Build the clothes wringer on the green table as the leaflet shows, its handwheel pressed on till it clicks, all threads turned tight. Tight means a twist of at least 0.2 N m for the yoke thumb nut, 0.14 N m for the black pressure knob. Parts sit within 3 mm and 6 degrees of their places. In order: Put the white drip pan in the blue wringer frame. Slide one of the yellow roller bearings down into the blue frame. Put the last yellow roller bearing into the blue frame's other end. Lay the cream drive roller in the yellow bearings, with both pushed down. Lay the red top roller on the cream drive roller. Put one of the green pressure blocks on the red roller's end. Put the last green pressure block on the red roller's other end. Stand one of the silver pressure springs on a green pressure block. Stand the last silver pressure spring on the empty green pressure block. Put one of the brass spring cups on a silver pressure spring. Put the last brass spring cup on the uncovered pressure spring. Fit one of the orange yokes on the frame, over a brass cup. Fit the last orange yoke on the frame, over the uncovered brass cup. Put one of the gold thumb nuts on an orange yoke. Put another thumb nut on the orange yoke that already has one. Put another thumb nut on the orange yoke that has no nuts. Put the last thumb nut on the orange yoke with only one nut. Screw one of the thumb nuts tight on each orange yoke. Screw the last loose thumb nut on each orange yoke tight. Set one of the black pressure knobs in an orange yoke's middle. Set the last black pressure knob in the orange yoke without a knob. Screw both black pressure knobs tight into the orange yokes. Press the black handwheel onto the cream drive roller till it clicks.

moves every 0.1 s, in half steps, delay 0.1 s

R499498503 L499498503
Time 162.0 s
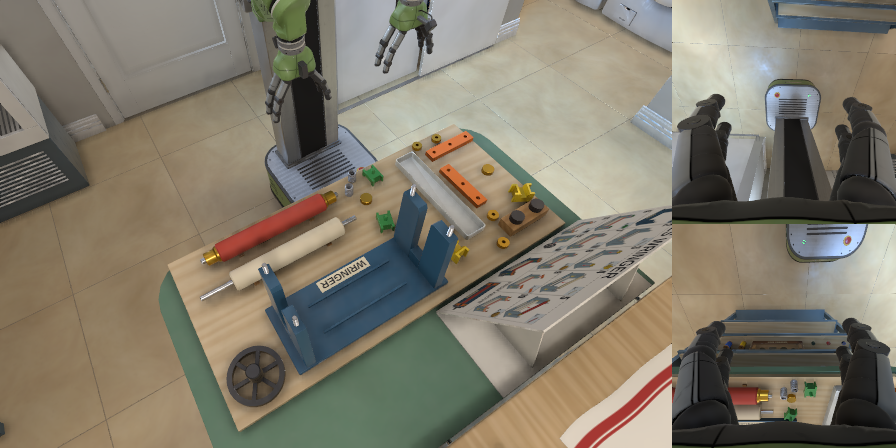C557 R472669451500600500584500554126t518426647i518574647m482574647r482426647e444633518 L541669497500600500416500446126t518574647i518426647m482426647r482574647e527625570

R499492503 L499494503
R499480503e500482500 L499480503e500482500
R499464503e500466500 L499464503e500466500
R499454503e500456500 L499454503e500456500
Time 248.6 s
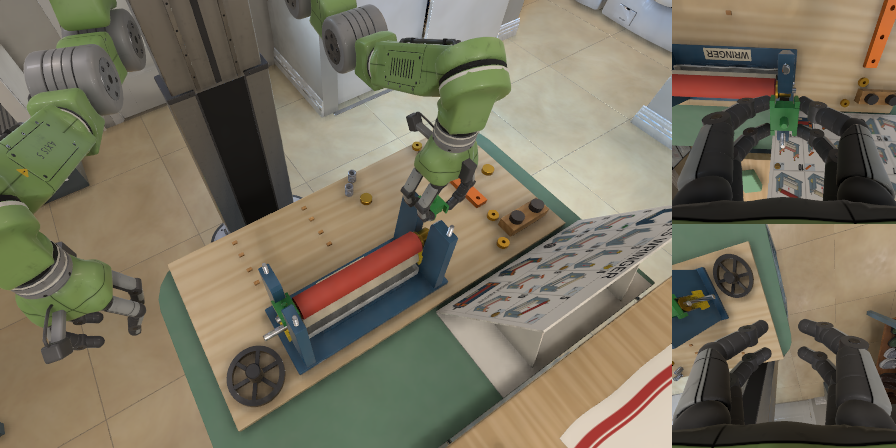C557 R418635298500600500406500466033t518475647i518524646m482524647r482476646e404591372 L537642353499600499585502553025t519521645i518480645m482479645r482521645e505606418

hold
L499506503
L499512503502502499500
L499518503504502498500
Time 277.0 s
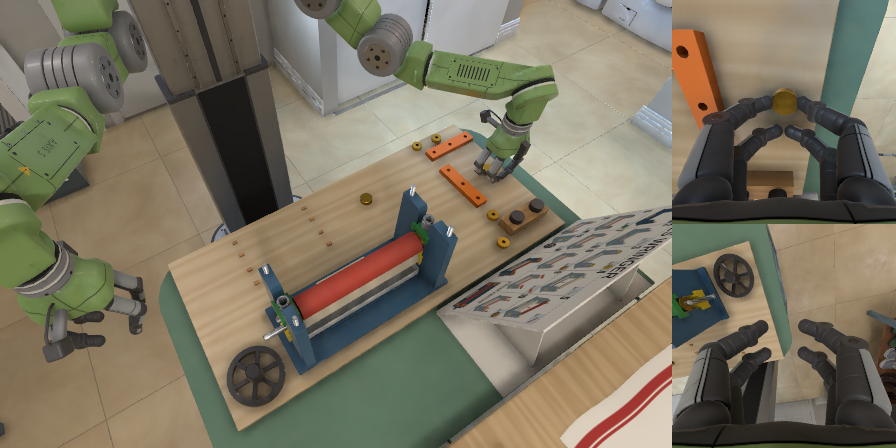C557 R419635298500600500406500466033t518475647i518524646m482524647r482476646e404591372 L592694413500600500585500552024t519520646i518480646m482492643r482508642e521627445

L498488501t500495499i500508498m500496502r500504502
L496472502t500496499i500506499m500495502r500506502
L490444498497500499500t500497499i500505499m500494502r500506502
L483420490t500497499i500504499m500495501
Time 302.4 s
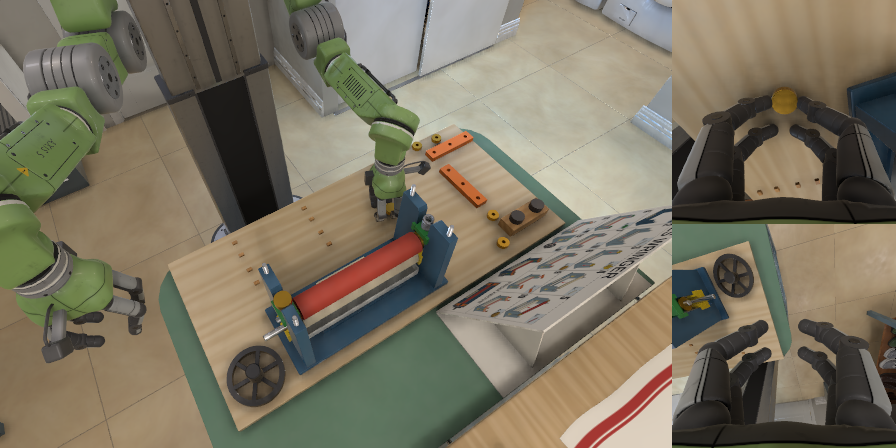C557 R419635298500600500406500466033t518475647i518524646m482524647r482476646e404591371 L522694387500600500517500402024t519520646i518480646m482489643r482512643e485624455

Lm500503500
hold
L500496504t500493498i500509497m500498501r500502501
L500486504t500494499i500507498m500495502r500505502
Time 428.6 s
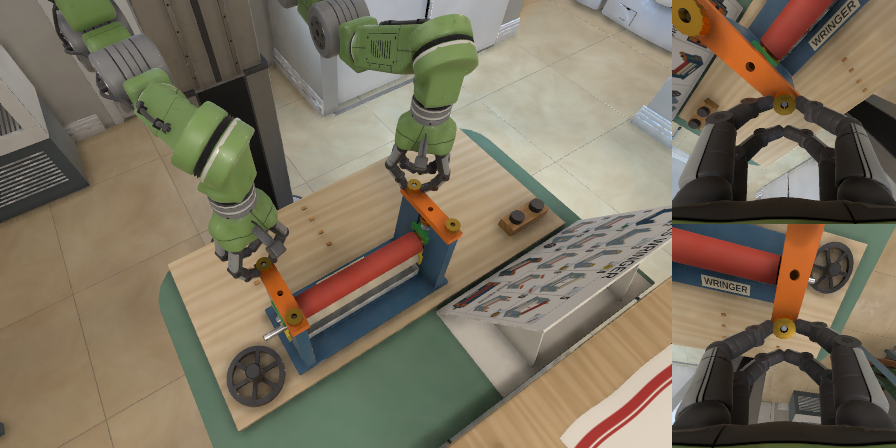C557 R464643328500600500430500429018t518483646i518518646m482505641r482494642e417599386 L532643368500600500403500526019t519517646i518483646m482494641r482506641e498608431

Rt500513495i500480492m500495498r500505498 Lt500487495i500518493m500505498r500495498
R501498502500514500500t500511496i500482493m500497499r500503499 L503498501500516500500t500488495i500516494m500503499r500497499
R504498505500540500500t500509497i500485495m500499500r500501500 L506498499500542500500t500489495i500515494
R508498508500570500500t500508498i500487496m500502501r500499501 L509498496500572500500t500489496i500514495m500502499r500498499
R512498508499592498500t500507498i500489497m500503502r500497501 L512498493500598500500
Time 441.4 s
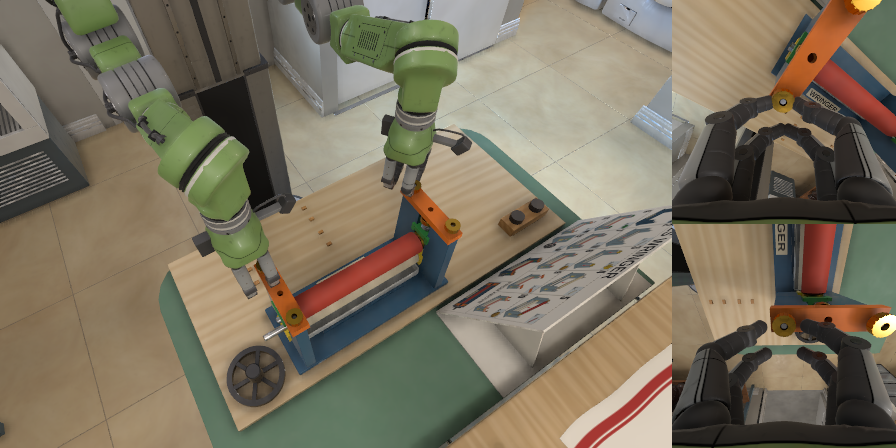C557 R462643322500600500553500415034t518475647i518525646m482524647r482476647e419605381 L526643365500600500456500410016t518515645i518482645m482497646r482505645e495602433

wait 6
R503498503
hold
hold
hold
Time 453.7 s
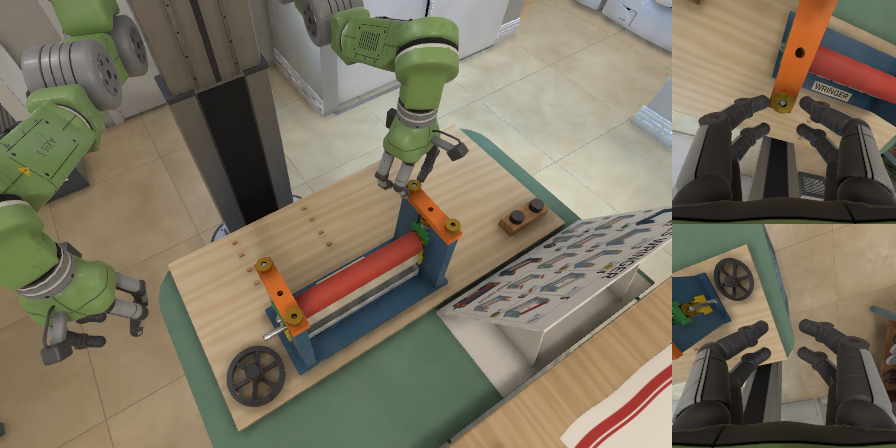C557 R419635297500600500405500468033t518475646i518525646m482524646r482475647e404590372 L527643366500600500434500425033t518524646i518476646m482475646r482524646e495603433

hold
hold
hold
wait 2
L502500504
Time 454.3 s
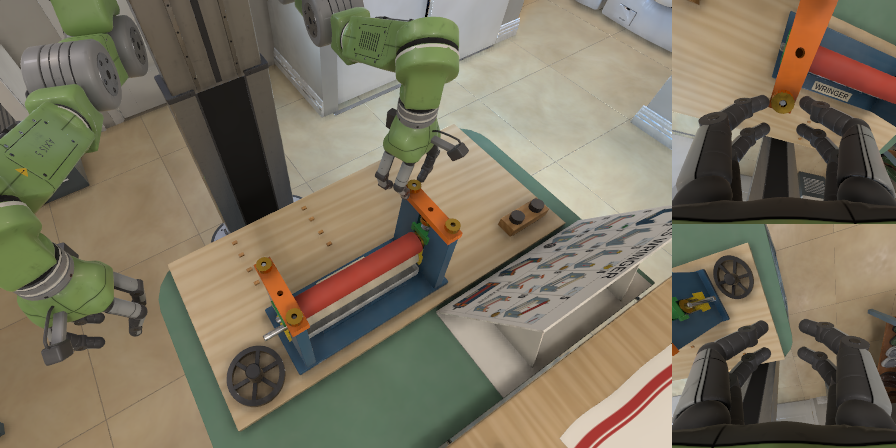C557 R419635297500600500405500468033t518476646i518525646m482524646r482475647e404589371 L527643366500600500434500425033t518524646i518476646m482475646r482524646e495603433

hold
hold
hold
R519498505500492500500e508510494 L499486503
R543496510500486500500e518516492 L501476502500494500500
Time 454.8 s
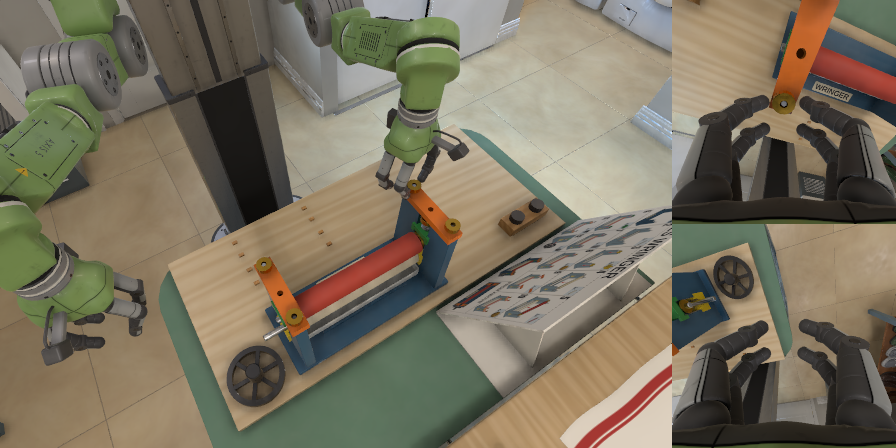C557 R420635298500600500406500466033t518476646i518525646m482524646r482475647e405590371 L527642367500600500434500425033t518524646i518476646m482475646r482524646e495603433

R575492511500476500500 L508472499497456499500
R599490516499468498500 L514476498493414499500
R612490517497464499500 L518480497491392499500
R613492519498464501500 L519484494489386500500
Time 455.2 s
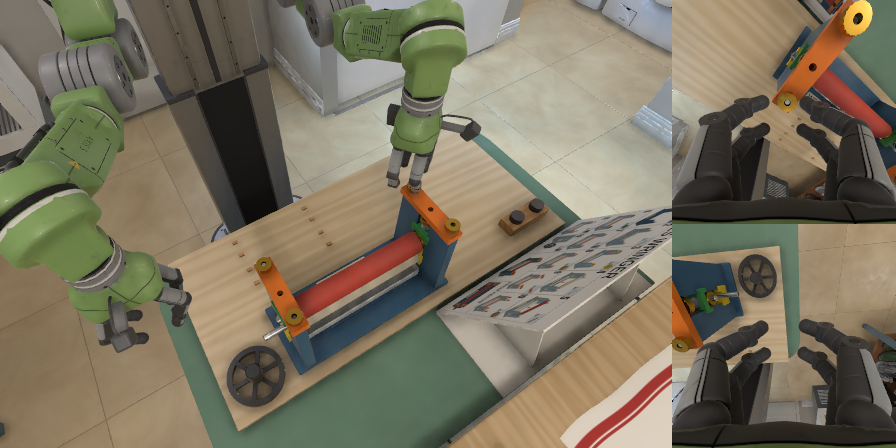C557 R439634300500600500415500447033t518476646i518525646m482524646r482475647e412590370 L529637365502600496480497402033t518524646i518476646m482475646r482524646e496604432

R615494518500464500500 L518486492490382502500e509508490
R613500519499464498500 L517488493491380504500e509500492
R610504518499464498500 L517488493492380506500e507494491
R603510517499466498500e533496490 L516490491492380508500e510496489
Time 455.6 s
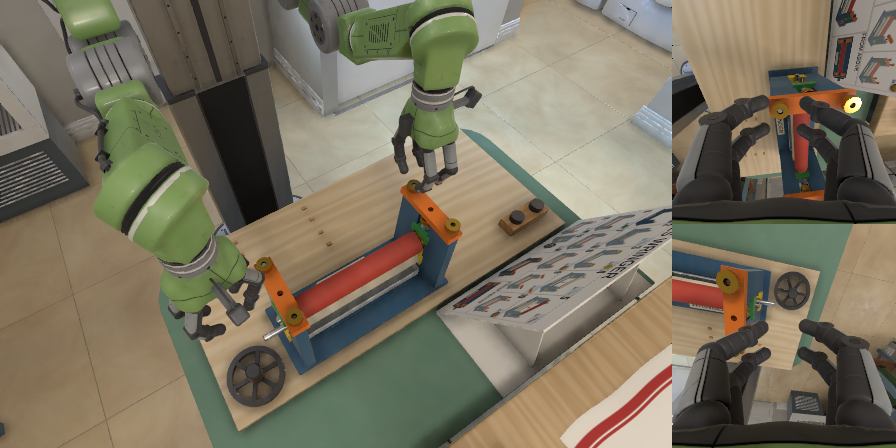C557 R463634303499600500432499426033t518476646i518525646m482524646r482475647e424588368 L533635363504600492562491422033t518524646i518476646m482475646r482524646e498605430

R584506512501474497500 L515488489491380508500e510492487
R557508510502484499500 L515492489492380508500e510492487
R527502506499492498500 L513492490493380509500e511490484
R506500504e506516498 L513492490494380511500e511486484
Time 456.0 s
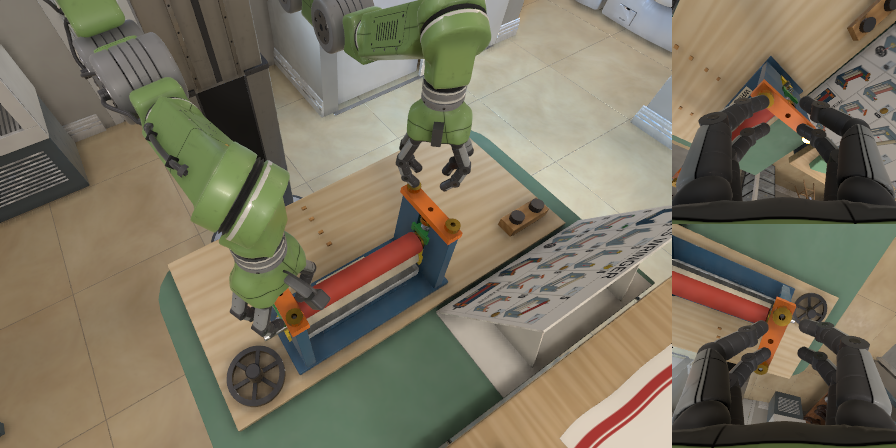C557 R477635305499600501443500418033t518476646i518525646m482524646r482475647e431586366 L537633360505599491600495499033t518524646i518476646m482475646r482524646e500603428

Re502514495 L512492488494380511500e513484484
L512492486496380511500e515484480
L513494486496380511500e514484477
L513496486498380510500
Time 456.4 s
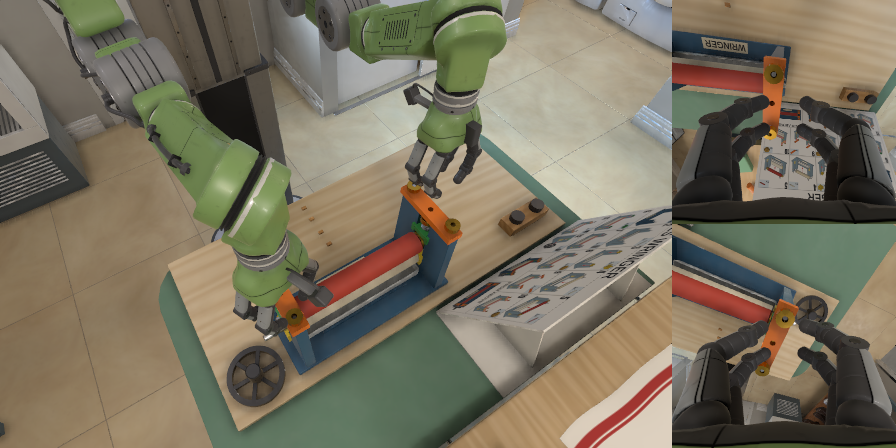C557 R477635305500600500443500417033t518476646i518525646m482524646r482475647e431588366 L540632357504600493565503576033t518524646i518476646m482475646r482524646e502599424

L514498483498380510500
L514500481499380509500
L513502479501382508500
L509502476501382508500
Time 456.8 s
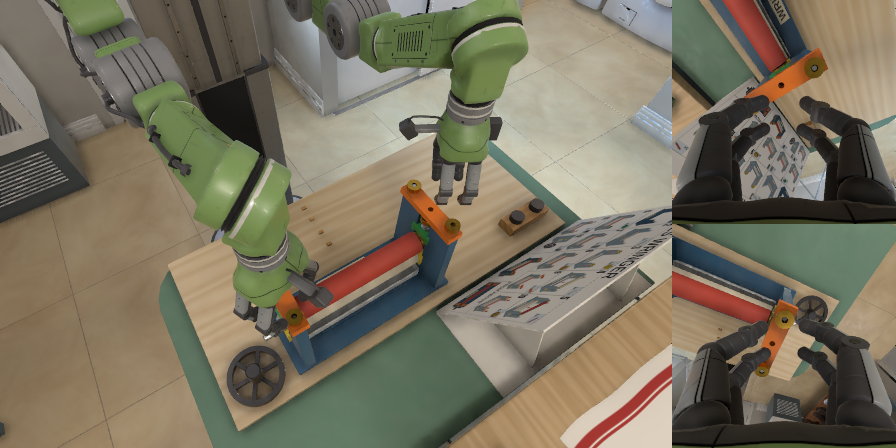C557 R477635305500600500443500418033t518476646i518525646m482524646r482475647e431588366 L543633353503600496483504598033t518524646i518476646m482475646r482524646e507600417

L509506475502382506500
L508508473504386505500
L507510475502408504500
L505508482500438500500
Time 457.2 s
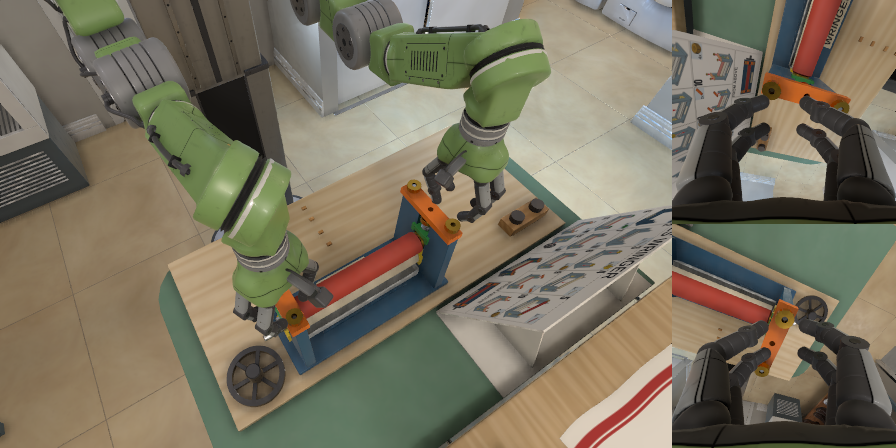C557 R477635305500600500443500418033t518476646i518525646m482524646r482475647e431588366 L545635347500600500418500557033t518524646i518476646m482475646r482524646e510600410

L501504493500468500500
Le495466509
L497498503497498499500
hold
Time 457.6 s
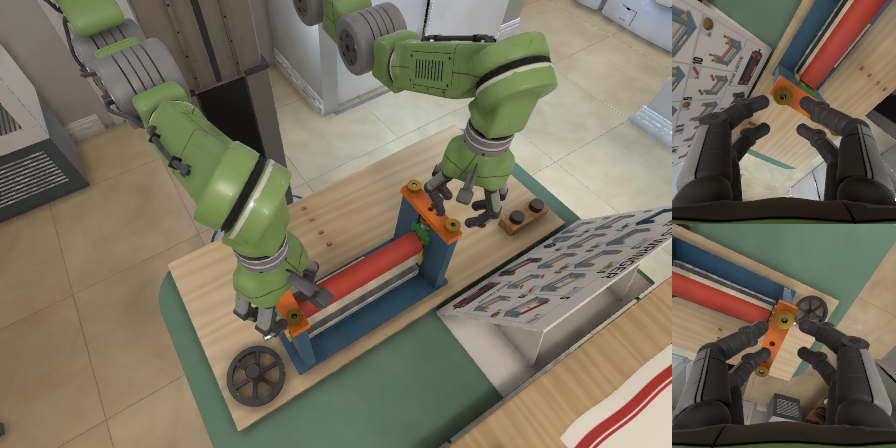C557 R477635305500600500443500418033t518476646i518525646m482524646r482475647e431588366 L546635345500600500410500544033t518524646i518476646m482475646r482524646e511601409

Le496462506
hold
hold
R498508501 L499504503
R498516501 L501512502
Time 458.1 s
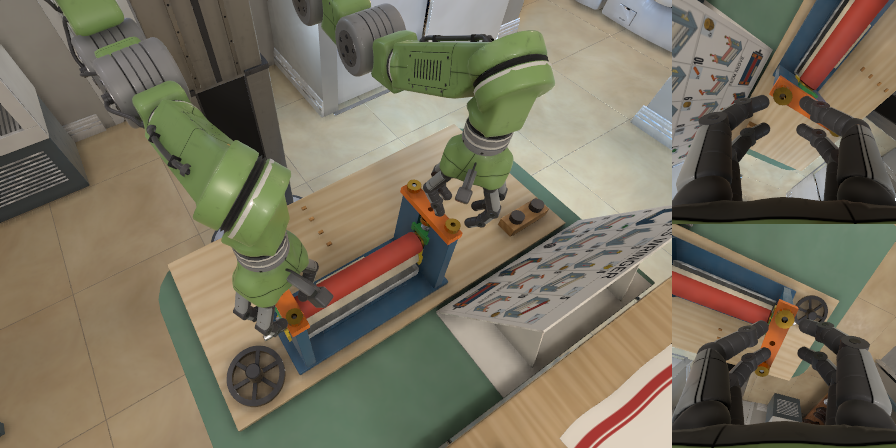C557 R477635305500600500443500418033t518476646i518525646m482524646r482475647e431588366 L546636345500600500410500545033t518524646i518476646m482475646r482524646e511601409

R496524502 L502522504e504508498
R498526501498500501500 L502524504
R498522501 L499522503500500500500
R497516503t500502500i500498500m500498500r500503500 L499514503t500498500i500503500m500502500r500498500
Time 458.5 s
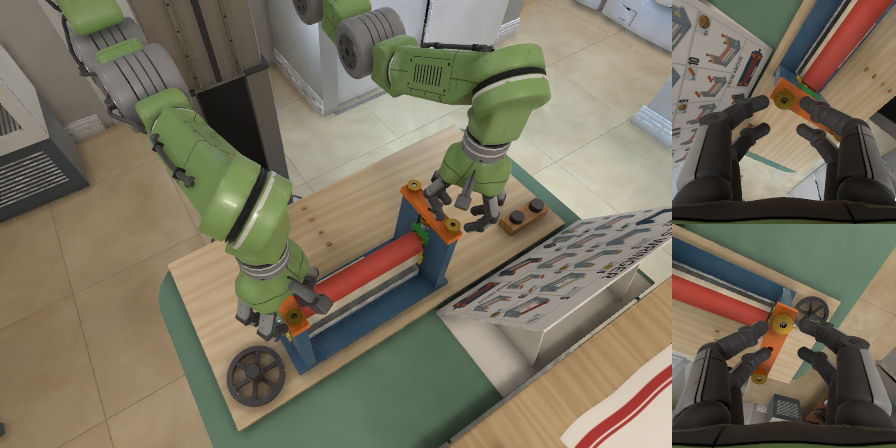C557 R477641305500600500443500418033t518476646i518525646m482524646r482475647e431591366 L546640345500600500411500545033t518524646i518476646m482475646r482524646e511604409

R499506503500500500500t500504500i500495500m500496500r500505500 L499506503t500496500i500505500m500504500r500496500
hold
R499500503t500504500i500495500m500496500r500505500 L497502503t500496500i500505500m500504500r500496500
R497504503t500504500i500495500m500496500r500504500 L497504503t500496500i500504500m500504500r500496500
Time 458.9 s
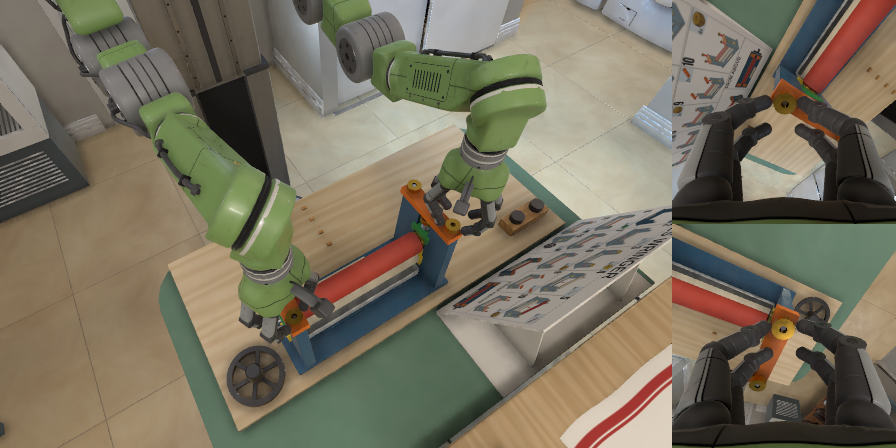C557 R477642305500600500444500417025t518479646i518521646m482521646r482480647e431592366 L546642345500600500411500545025t518521646i518480646m482479646r482521646e511605410

Rt500504500m500496500 Lt500496500m500504500
Rt500506498i500490497m500491497r500510497 Lt500495498i500509497m500508498r500492498
Rt500518492i500472487m500474488r500527487 Lt500482492i500528487m500526488r500475488
R498500501t500527485i500460476m500464478r500537477 Lt500472485i500541475m500538477r500462477
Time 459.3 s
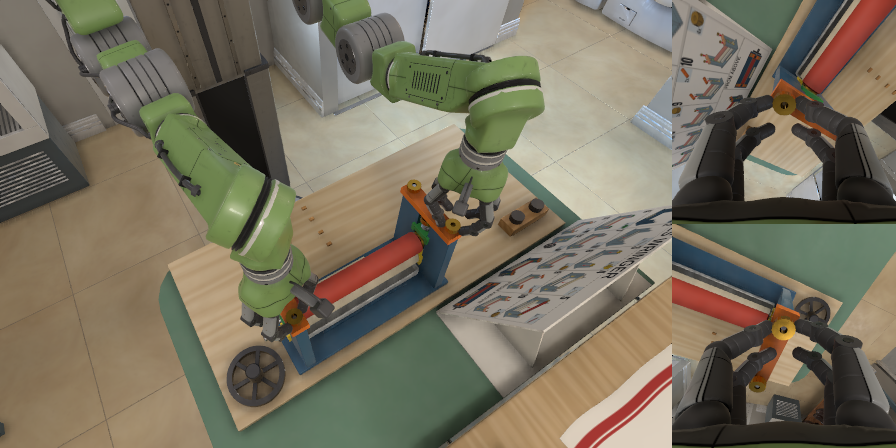C557 R477643305500600500444500417020t518482646i518518647m482514645r482486645e431592366 L546643345500600500411500545020t519518646i518482646m482485645r482515645e511605410

R499500503500504500500t500521490i500468483m500478488r500523487 L498498501500504500500t500477488i500535480m500526485r500474485
R501498506500528500500t501520491i500471486m500484493r500516492 L502498499500528500500t500478490i500533483m500517491r500482491
R504498509500558500500t501518493i500474488m500488495r500513494 L506498498500558500500t500480491i500529486m500514493r500486493
R508498509500586500500t501516494i500476489m500489496r500511495 L508498492500588500500t500482492i500527487m500513494r500487494
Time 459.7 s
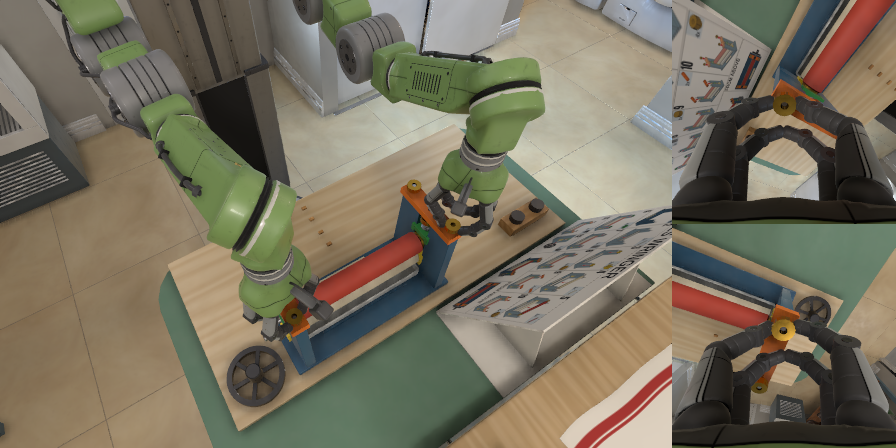C557 R477643305499600500433500426018t518483646i518517646m482506642r482495642e431593366 L547643345500600500418500557017t519517645i518483646m482495641r482505641e511604409

R513498510500606500500t500515495i500477491m500491496r500510496 L509498490500606500500t500483494i500526489m500511495r500489495
R516498506500614500500t500514495i500480492m500493497r500507497 L505498487500614500500t500484494i500524490m500510496r500490496
R517500504498616501500t500512496i500483494m500495498r500505498 L503498486500616500500t500485494i500523490m500509496r500491496
R515500500498618501500t500509497i500486495m500499500r500502499 L498498486500618500500t500487495i500521491m500507497r500494497
